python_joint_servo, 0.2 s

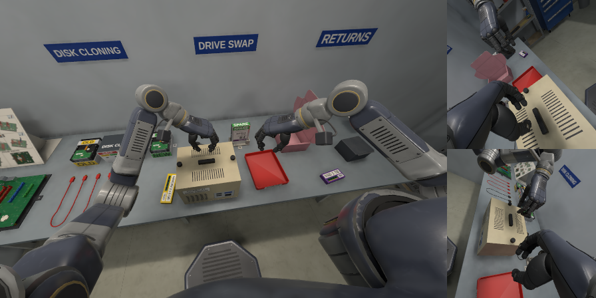R joints 78 80 -72 116 103 -76 -22, 387 -219 1116, 0 0 -100, 52 85 0, 27, tips 15 26 124, 24 68 125, 6 68 125, -10 41 66, -21 39 60. L joints 10 54 -36 89 67 -103 -38, 451 -4 1080, 0 0 -100, 3 100 0, 27, tips 15 -26 124, 24 -67 125, 6 -68 125, -10 -40 66, -22 -39 59. Torso joints 654. Base. Head -10 52. Camera 108 -14 1508, 60 -11 -79, -17 -98 0
right.servo_j([1.368, 1.399, -1.250, 2.021, 1.795, -1.328, -0.386])
right.gripper.move(0.027)
right.move_thumb(0.015, 0.026, 0.124)
right.move_index(0.024, 0.068, 0.125)
right.move_middle(0.006, 0.068, 0.125)
right.move_ring(-0.010, 0.041, 0.066)
right.move_little(-0.021, 0.039, 0.060)
left.servo_j([0.168, 0.936, -0.622, 1.553, 1.167, -1.802, -0.664])
left.gripper.move(0.027)
left.move_thumb(0.015, -0.026, 0.124)
left.move_index(0.024, -0.067, 0.125)
left.move_middle(0.006, -0.068, 0.125)
left.move_ring(-0.010, -0.040, 0.066)
left.move_little(-0.022, -0.039, 0.059)
torso.move(0.654)
base.move(0.000, 0.000, 0.000)
head.move(-0.174, 0.908)

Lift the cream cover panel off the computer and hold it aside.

right.servo_j([1.366, 1.409, -1.236, 2.019, 1.807, -1.336, -0.381])
right.move_middle(0.006, 0.069, 0.125)
right.move_little(-0.022, 0.039, 0.059)
left.servo_j([0.165, 0.948, -0.618, 1.554, 1.175, -1.810, -0.655])
left.gripper.move(0.026)
left.move_ring(-0.010, -0.041, 0.066)
left.move_little(-0.021, -0.040, 0.060)
torso.move(0.629)
